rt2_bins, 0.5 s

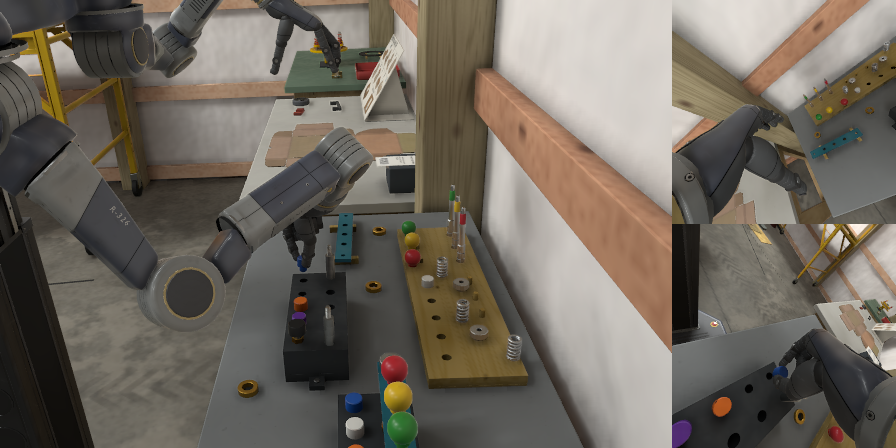R 395 64 104, 0 0 -100, -59 81 0, 5, tips 15 33 124, 16 61 125, 6 45 62, -10 43 56, -22 42 51. L 402 354 370, 0 0 -100, -100 0 0, 96, tips 15 12 123, 21 -106 124, 4 -106 125, -13 -107 122, -28 -104 102. Base. Camera 482 -848 598, -2 90 -43, 100 1 -4

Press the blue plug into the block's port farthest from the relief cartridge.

0 127 128 120 127 129 132 255 128 128 128 128 128 128 128 128 128 128 128 128 128 128 128 128 128 128 128 128 128 0 128 128 128 128 128 128 128 128 128 128 128 128 128 128 128 128 128 128
